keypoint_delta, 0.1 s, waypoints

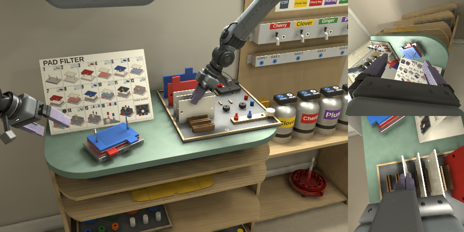R 70 626 1175, -54 83 -15, -27 0 96, 6. L -347 491 779, 49 73 47, -87 43 25, 94. Base. Camera 735, -1 51 86, 100 1 0

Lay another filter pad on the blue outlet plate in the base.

R500500500503500492498500510 L500499501499501496500502498 B500500500
